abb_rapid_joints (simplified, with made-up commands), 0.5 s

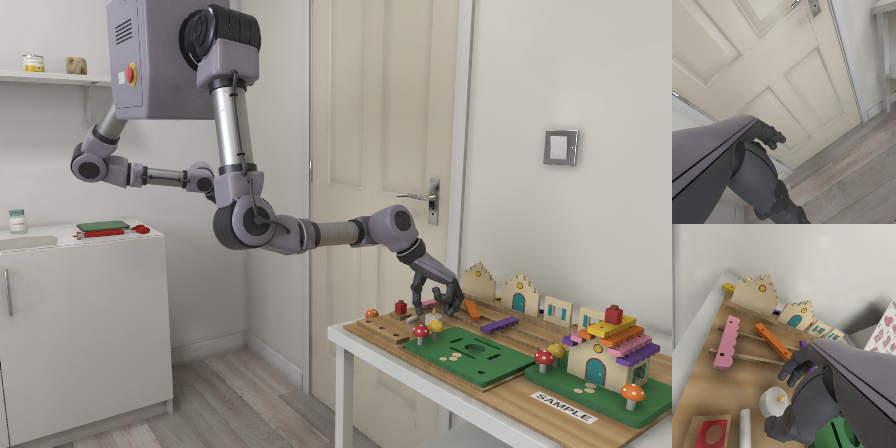R joints -8 14 94 -8 -56 39, 431 -406 843, 0 0 -100, 86 -51 0, 49, tips 15 15 125, 23 79 125, 5 79 125, -11 40 66, -27 38 59. L joints -32 33 119 15 -48 21, 329 387 892, 0 1 -100, -100 0 0, 96, tips 15 12 123, 26 -105 124, 5 -106 125, -16 -106 122, -40 -102 103. Torso joints 575. Base. Camera -386 -1149 1237, 58 79 -18, 81 -59 1
T_ROB_R: MoveAbsJ [-7.8,14.1,94.4,-8.1,-56.0,38.9], v10, fine, tool0;
T_ROB_R: g_MoveTo 48.7;
T_ROB_R: Set_thumb [14.9,15.0,124.5];
T_ROB_R: Set_index [23.4,78.5,125.2];
T_ROB_R: Set_middle [5.0,78.9,125.3];
T_ROB_R: Set_ring [-11.3,39.9,65.8];
T_ROB_R: Set_little [-27.1,37.6,59.1];
T_ROB_L: MoveAbsJ [-32.4,32.8,119.2,14.5,-48.0,20.9], v10, fine, tool0;
T_ROB_L: g_MoveTo 96.0;
T_ROB_L: Set_thumb [15.0,12.0,123.1];
T_ROB_L: Set_index [25.9,-105.4,124.4];
T_ROB_L: Set_middle [5.0,-106.2,125.3];
T_ROB_L: Set_ring [-16.1,-106.3,121.7];
T_ROB_L: Set_little [-39.7,-102.0,103.2];
Set_torso [575.4];
Set_base [0.0,0.0,0.0];

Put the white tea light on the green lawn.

T_ROB_R: MoveAbsJ [-7.6,13.6,92.0,-9.0,-53.7,39.3], v30, fine, tool0;
T_ROB_R: g_MoveTo 46.6;
T_ROB_R: Set_thumb [14.9,17.5,124.5];
T_ROB_R: Set_index [23.5,77.1,125.1];
T_ROB_R: Set_middle [5.0,76.9,125.3];
T_ROB_R: Set_ring [-11.4,39.9,65.9];
T_ROB_R: Set_little [-27.4,38.0,58.9];
Set_base [0.0,0.1,0.0];
